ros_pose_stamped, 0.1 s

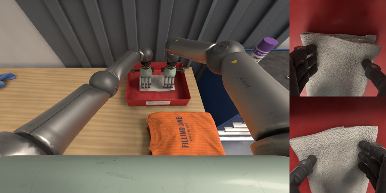R 680 -161 832, 1 1 -100, -100 -2 -1, 78, tips 0 -50 145, 23 46 146, 0 46 147, -23 46 147. L 679 -8 833, 0 0 -100, 100 2 0, 83, tips 0 54 144, 23 -46 147, 0 -46 146, -23 -46 146. Base. Head 0 57. Camera 127 -1 1497, 54 0 -84, 0 -100 0
right_pose: {position: {x: 0.6798, y: -0.1612, z: 0.8323}, orientation: {x: -0.714, y: 0.700, z: 0.001, w: 0.005}}
right_gripper: {position: 0.0778}
right_thumb: {thumb_x: 0.0000, thumb_y: -0.0495, thumb_z: 0.1449}
right_index: {index_x: 0.0230, index_y: 0.0462, index_z: 0.1464}
right_middle: {middle_x: 0.0000, middle_y: 0.0460, middle_z: 0.1470}
right_ring: {ring_x: -0.0230, ring_y: 0.0463, ring_z: 0.1468}
left_pose: {position: {x: 0.6785, y: -0.0077, z: 0.8334}, orientation: {x: 0.700, y: 0.714, z: 0.001, w: 0.002}}
left_gripper: {position: 0.0829}
left_thumb: {thumb_x: 0.0000, thumb_y: 0.0544, thumb_z: 0.1442}
left_index: {index_x: 0.0230, index_y: -0.0462, index_z: 0.1468}
left_middle: {middle_x: 0.0000, middle_y: -0.0461, middle_z: 0.1465}
left_ring: {ring_x: -0.0230, ring_y: -0.0464, ring_z: 0.1464}
base: {forward: 0.0000, left: 0.0000, turn_left: 0.000}
head: {pan: 0.000, tilt: 1.000}

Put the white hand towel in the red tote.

right_pose: {position: {x: 0.6811, y: -0.1603, z: 0.8310}, orientation: {x: -0.714, y: 0.700, z: 0.000, w: 0.005}}
right_gripper: {position: 0.0763}
right_thumb: {thumb_x: 0.0000, thumb_y: -0.0473, thumb_z: 0.1455}
right_index: {index_x: 0.0230, index_y: 0.0463, index_z: 0.1463}
right_middle: {middle_x: 0.0000, middle_y: 0.0464, middle_z: 0.1470}
right_ring: {ring_x: -0.0230, ring_y: 0.0464, ring_z: 0.1467}
left_pose: {position: {x: 0.6800, y: -0.0077, z: 0.8321}, orientation: {x: 0.700, y: 0.714, z: 0.000, w: 0.003}}
left_gripper: {position: 0.0709}
left_thumb: {thumb_x: 0.0000, thumb_y: 0.0444, thumb_z: 0.1452}
left_index: {index_x: 0.0230, index_y: -0.0432, index_z: 0.1468}
left_middle: {middle_x: 0.0000, middle_y: -0.0421, middle_z: 0.1465}
left_ring: {ring_x: -0.0230, ring_y: -0.0424, ring_z: 0.1464}
